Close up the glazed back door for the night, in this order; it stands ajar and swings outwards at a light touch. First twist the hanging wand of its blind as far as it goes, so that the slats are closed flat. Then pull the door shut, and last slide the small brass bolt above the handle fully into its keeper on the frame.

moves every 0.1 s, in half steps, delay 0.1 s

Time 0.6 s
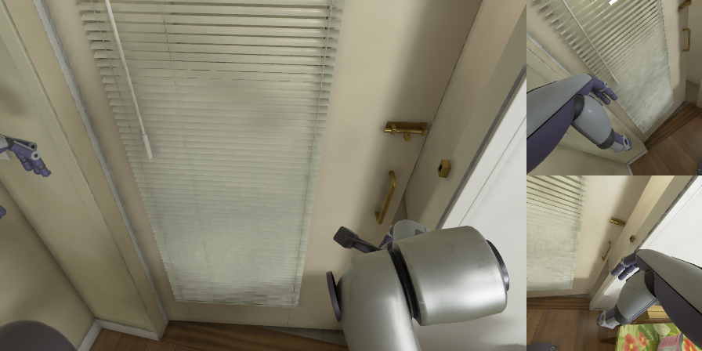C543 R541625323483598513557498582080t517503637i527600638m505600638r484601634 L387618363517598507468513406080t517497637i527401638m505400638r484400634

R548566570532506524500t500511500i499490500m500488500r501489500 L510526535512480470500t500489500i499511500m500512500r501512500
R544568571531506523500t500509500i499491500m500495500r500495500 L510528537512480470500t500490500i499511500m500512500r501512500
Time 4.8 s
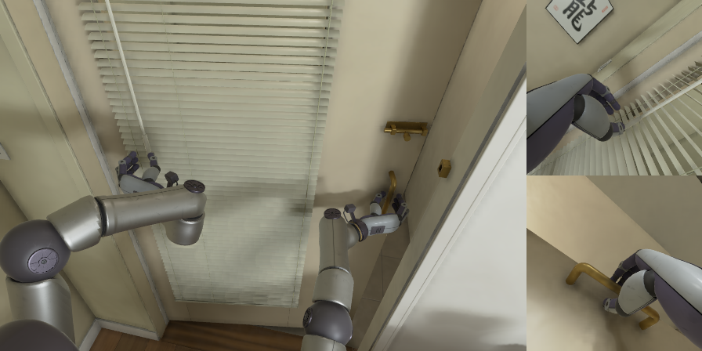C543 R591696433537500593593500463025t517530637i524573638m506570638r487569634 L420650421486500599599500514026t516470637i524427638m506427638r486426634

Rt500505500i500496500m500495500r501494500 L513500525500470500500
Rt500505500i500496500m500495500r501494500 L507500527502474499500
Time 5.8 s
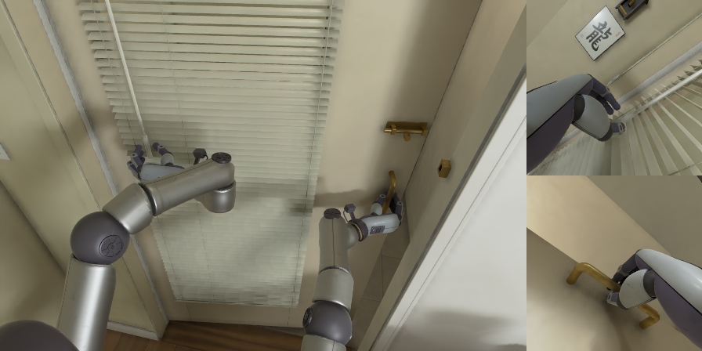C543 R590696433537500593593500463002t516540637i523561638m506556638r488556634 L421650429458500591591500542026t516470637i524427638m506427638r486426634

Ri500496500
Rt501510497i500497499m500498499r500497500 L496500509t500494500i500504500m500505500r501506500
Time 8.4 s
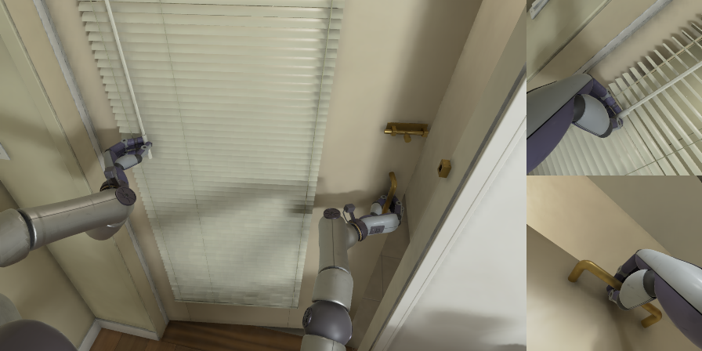C543 R590696433537500593593500463000t516549634i523557636m506554637r488554634 L417650435558500581581500442007t516460636i523437638m505437638r487437634

Rt500502499i500499500m500499500
Rt499495501i500503501m500501500 Lt502482494i499511495r500502499
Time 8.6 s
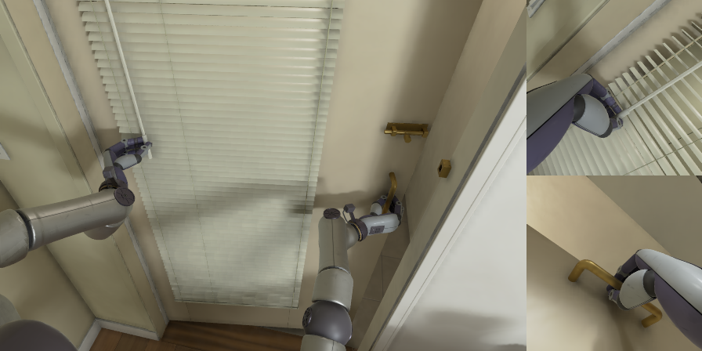C543 R590696433537500593593500463000t516548634i523558637m505555637r488553634 L417650435559500581581501441007t516460636i523437638m505437638r487437634

Ri500503501m500501500
Lt501491498i500505498m500503499r500501500
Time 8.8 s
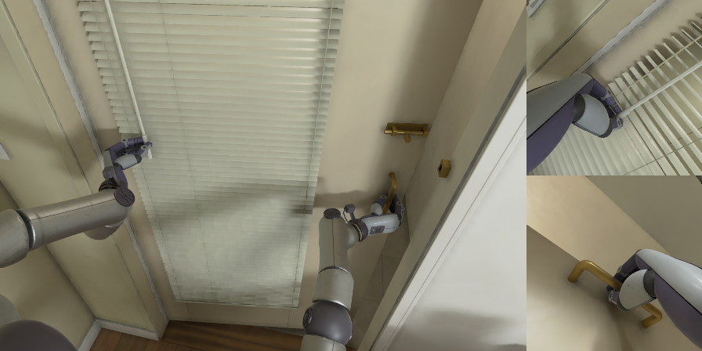C543 R590696433537500593593500463000t516546634i523559637m505555637r488553634 L417650435559500581581501441007t516460636i523437638m505437638r487437633

Rt500504499i500498499m500499500r500504500 L504500499t500500499i500500501m500501500r500500501
Rt501516494i499490496m500494498 L504500499499496498500t500501500i500499501m500499500r500499500
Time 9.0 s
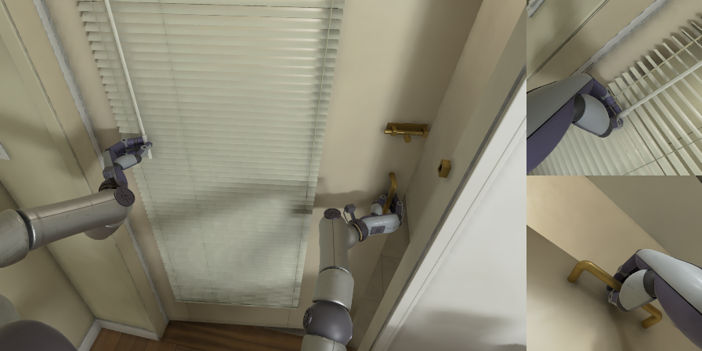C543 R590696433537500593593500463000t516544635i523560638m506556637r488553634 L417650434559500581581501441008t516461637i524437638m506436638r487437634

Rt499494502i500500501m500501501 L505500496499490498500t500502500i500499500m500499500r500499499
Rt499490502i500500501 L507500496500482500500t500502500i500499499m500498499r500498499
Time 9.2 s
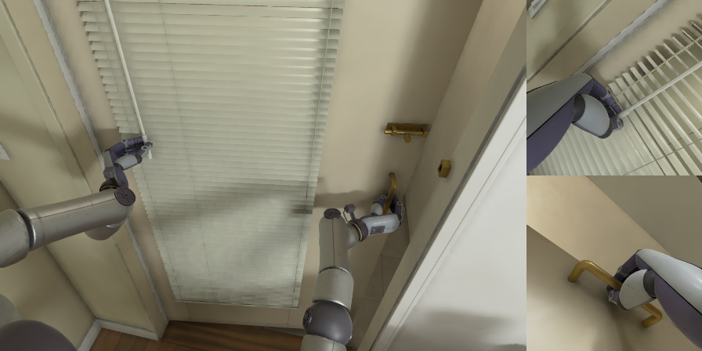C543 R590696433537500593593500463000t516547634i523558637m505555638r488556634 L417650434557500582582500443010t516462636i524435639m506435638r487436634

Ri500499501m500501500 L507500496500472500500t500503500i500498499m500498499r500497500
Rt500503499i500499499m500498499 L507500496500464500500i500498499m500498499r500497500
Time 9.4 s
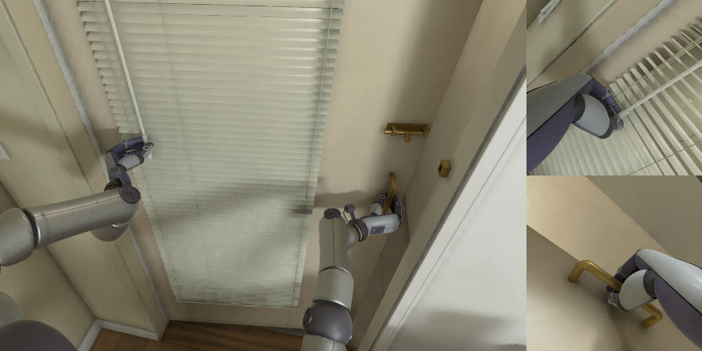C543 R590696433537500593593500463000t515541636i523559638m505556638r488556634 L418650434551500586586500449013t516463636i524433638m505433638r487434633

Rt502517494i499492496m500494497 L507500496500460500500m500498500
Rt504529488i499486493m500491495 L508502498500460500500i500498500r500498500
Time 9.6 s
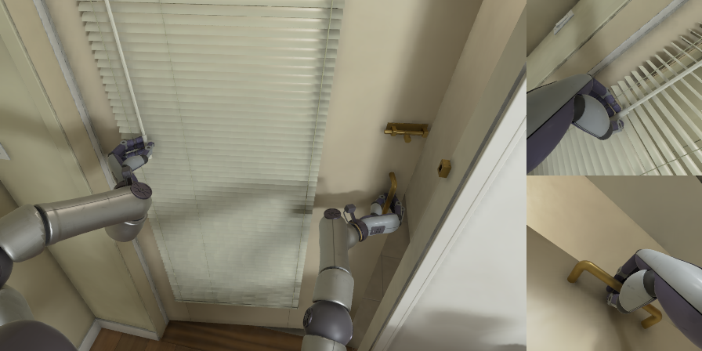C543 R590696433537500593593500463000t515542635i523557637m505555637r488557634 L418650434538500592592500462016t516465636i524432638m506432637r487432634

Rt504527487i499486493m500491495 L508500500500460500500t500501500r500498500
Rt503518492i499491496m500493497r500496500 L508500500500462500500
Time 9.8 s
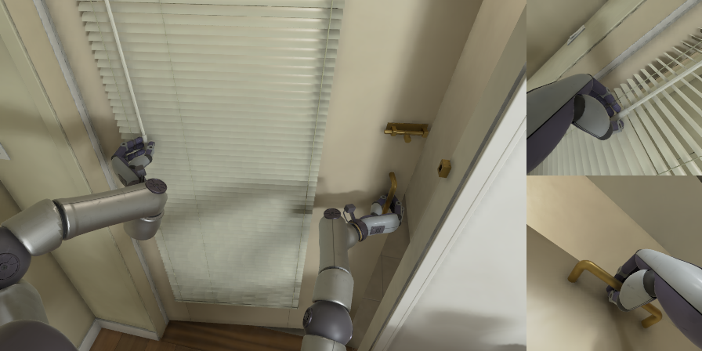C543 R590696433537500593593500463000t515548634i523556636m505554637r488557634 L418650434524500597597500476017t516465636i524431637m506431638r487431634

Rt502509496i500495498m500496498 L508500500500462500500
Rt501501499i500500499m500498499 L508500500500462500500
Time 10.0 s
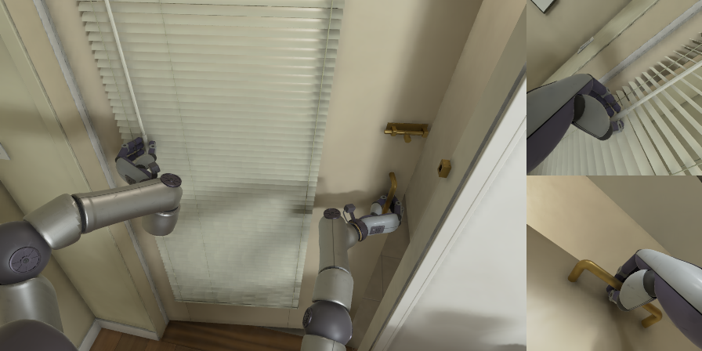C543 R590696433537500593593500463000t515548634i523556636m505554637r488555634 L418650434510500600600500490018t516465636i524431638m506431638r487430634

Rt500494501i500504501m500501500 L508500500500462500500
L509500502500462500500
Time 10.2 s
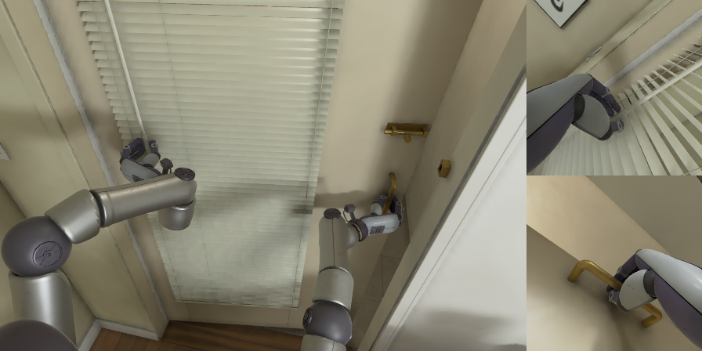C543 R590696433537500593593500463000t516546634i523557636m506554637r488553634 L418649434495500600600500505018t516466636i524431638m505431638r487430634

Rr500504500 L509500504500462500500
Rt500504499i500498499m500499499 L507500504500460500500
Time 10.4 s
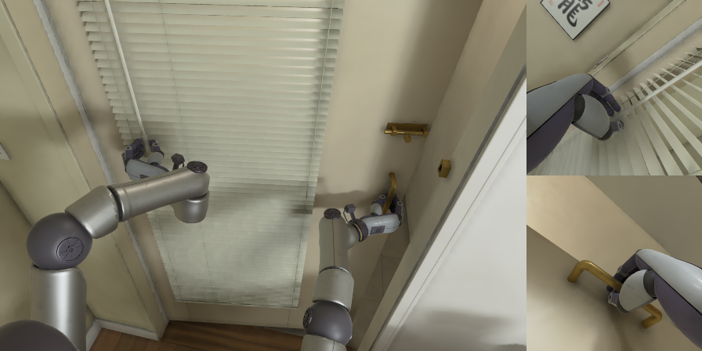C543 R590696433537500593593500463000t516543634i523559637m506555637r488553634 L419649434481500598598500519018t516466636i524431638m505431638r487430634

Rt502517494i499490496m500495497 L505500505502462499500
Rt504528488i499483493m500492496 L505502505502470499500
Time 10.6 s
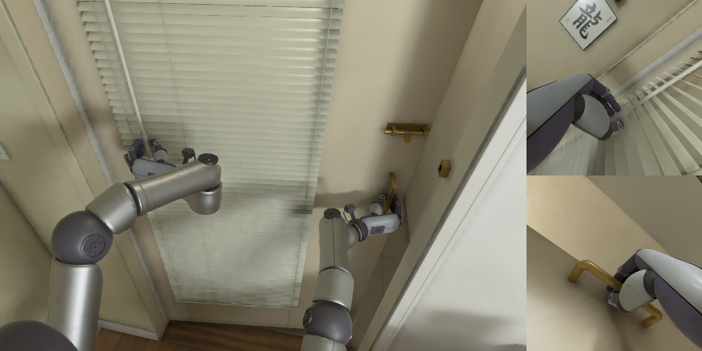C543 R590696433537500593593500463000t516544634i523558637m506555637r488556634 L419650434467501594594500533018t516466636i524431638m506431638r487430634

Rt503522490i499487494
Rt502513495i499492497m500494498r500496500 Lt500501501
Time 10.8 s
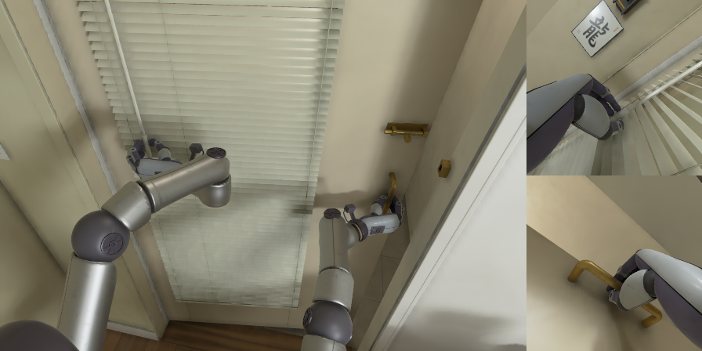C543 R590696433537500593593500463000t516548633i523556636m505554637r488557634 L419650434458500591591499542018t516465636i524431638m506431638r487430634

Rt501505498i500497499m500497499 Lt500502501
Rt500497501i500502501m500499500
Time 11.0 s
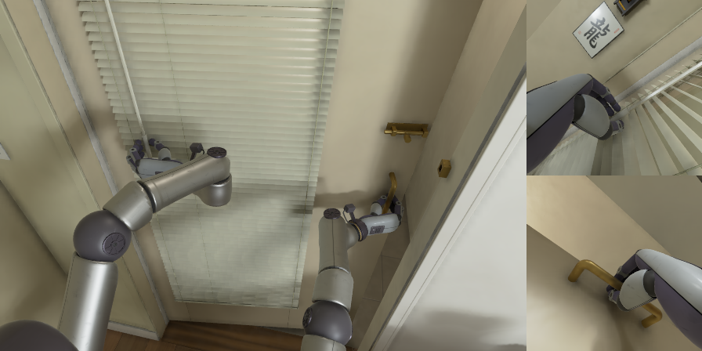C543 R590696433537500593593500463000t516548634i523557637m505554637r488555634 L419650434458500591591499542017t516465636i524431638m505431638r487430634

Rt500494501i500503501m500501500 Lt500497500i500504500m500505500r500505500
Lt500496500
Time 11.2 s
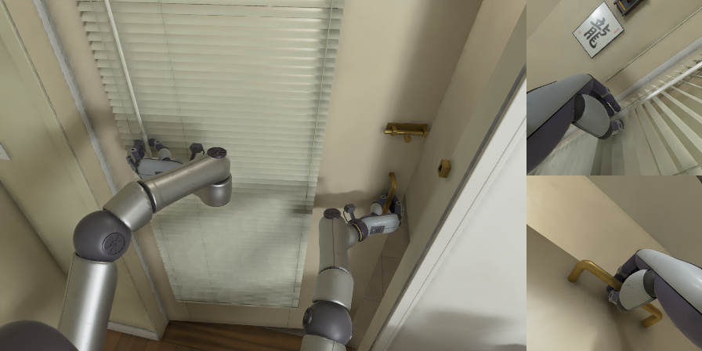C543 R590696433537500593593500463000t516546634i523558637m505554638r488553634 L419650434458500591591499542017t516465637i524431638m506431638r487430634

Rr500504500 L501500504t500496500i500504500m500505500r500505500
Rt501510496i499494497m500497498 L501500502500502500500t500499500i500504500m500503500r500503500
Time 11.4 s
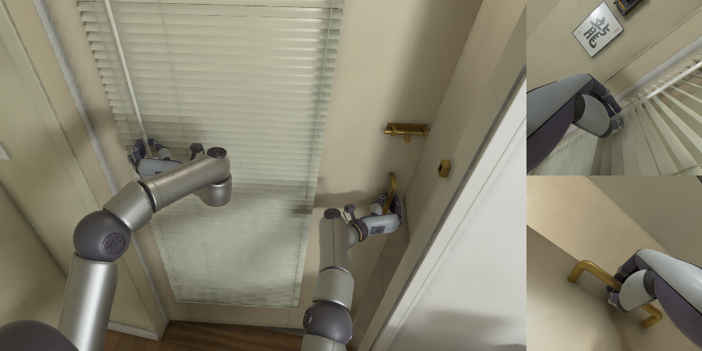C543 R590696433537500593593500463000t516542635i523560638m506555638r488553634 L419650434458500591591499542011t517462637i524434638m506435638r487434634

Rt503523491i499486494m500493496 L498500501500506500500t501491497i500505498m500503498r500504500
Rt503527487i499484492m500492495 L498500501500510500500t502479491i499511495m500507496r500503499
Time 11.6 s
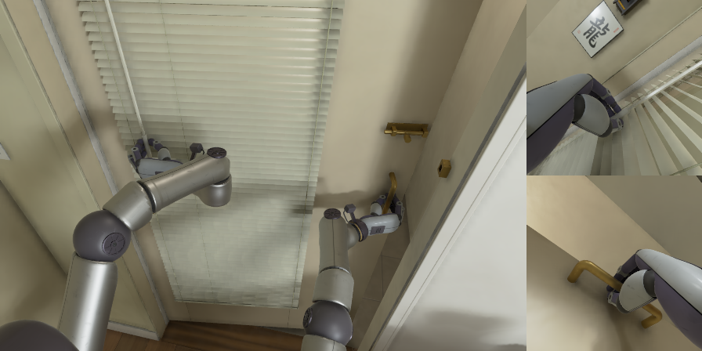C543 R590696433537500593593500463000t516546633i523557636m505554637r488556634 L419650434459500591591499541010t517462637i524435638m505435638r487436634

Rt502517493i499490496m500493497r500498500 L496500501500518500500t503472488i499514494m500509496r500505498
Rt501508497i500494498m500496499r500496500 L494500500500528500500t503472488i499514494m500509496
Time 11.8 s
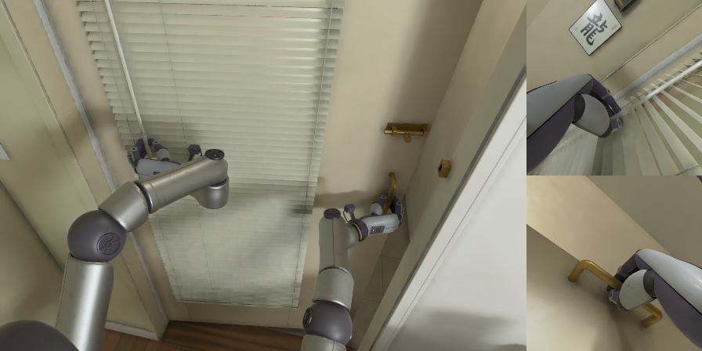C543 R590696433537500593593500463000t516549633i523557636m505554637r488556634 L419650434463500593593500537007t517460636i524436637m505436637r487436634

Rt500501500i500499500m500498500 L493500498500536500500t503472488i499515494
Rt499493502i500503501m500501500 L491500498500538500500t503472487
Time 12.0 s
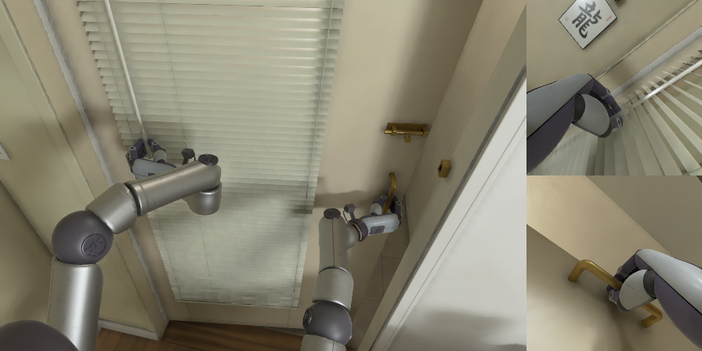C543 R590696433537500593593500463000t516548633i523557637m506554637r488554634 L419650434474500597597500526007t517459636i524437637m506436637r487436634

Ri500503501 L492500500500538500500t503473488
Rm500501500r500502500 L492500500499538498500t503474489i499514495
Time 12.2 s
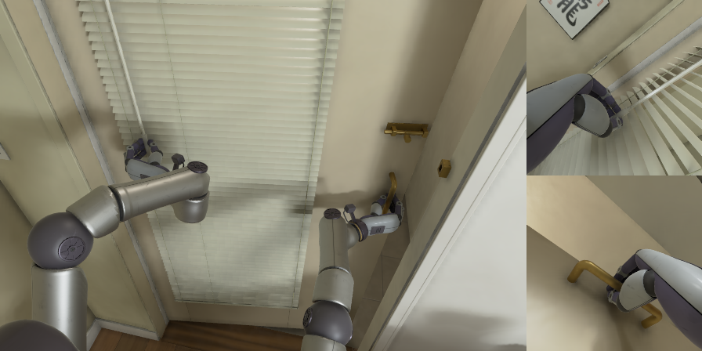C543 R590696433537500593593500463000t516545634i523559637m506555638r488553634 L418650434488500599599500512006t517459636i524436637m506436637r487436634

Rt500503498i500498499m500499499r500504500 L492500500499538498500
Rt502517494i499490496m500495498 L492500500500536500500t503476490i499513495m500508496
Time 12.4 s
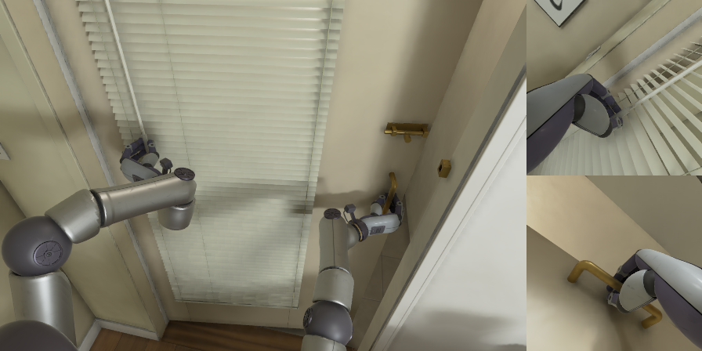C543 R590696433537500593593500463000t515542635i523560638m506555637r488554634 L418650434503500600600500497007t517459636i524437637m505436637r487436634

Rt504528487i499483492m500492495 L492500502500536500500t502477490i499512495
Rt503522490i499487494m500493496 L492500502499538498500t502478491i499511495m500507496r500504499
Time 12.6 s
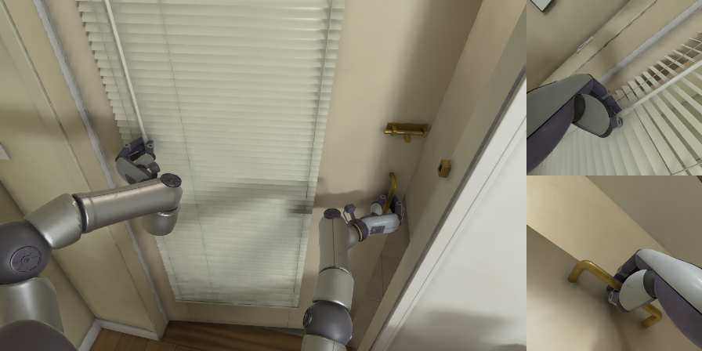C543 R590696433537500593593500463000t516547633i523556636m506554637r488556634 L418650434517500599599501483007t517459636i524437637m505436637r487437634

Rt502513495i499492497m500494498r500496500 L492500502499538498500t502479492i499510496m500507497
Rt501504498i500497499m500497499 L492500502500538500500
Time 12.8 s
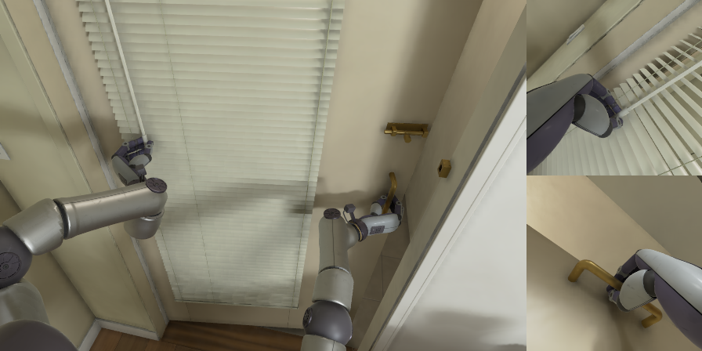C543 R590696433537500593593500463000t516548633i523556636m506554637r488556634 L418650434531500595595500469007t517460636i524437637m505436637r487436634

Rt500497501i500502501m500499500 L493500504500536500500t502478491i499511496
Rt500494501i500503501m500501500 L493500504500538500500r500505498
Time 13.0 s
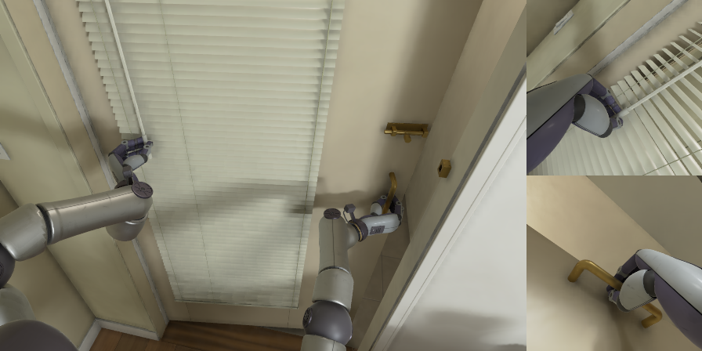C543 R590696433537500593593500463000t516547633i523557637m505554638r488553634 L418650435544500590590500456007t517460636i524436637m505436637r487437634

Ri500503501 L496500501500528500500
Rt499497501m500501500r500504500 L498500501
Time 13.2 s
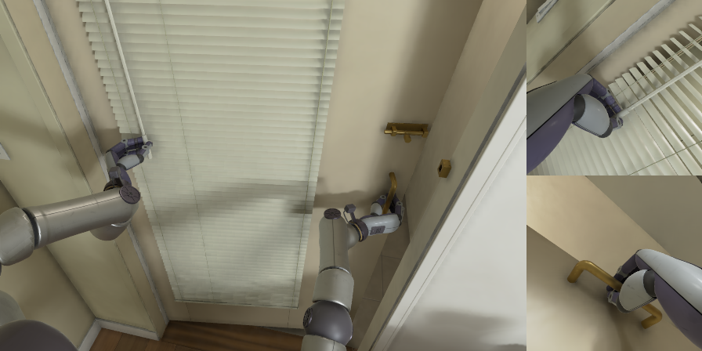C543 R590696433537500593593500463000t516544634i523559637m505555638r488553634 L417650435556500583583501444007t517460636i524436637m506436637r487437634

Rt501510497i499494497m500497498 L500500500499504498500
Rt503523491i499486494m500493496
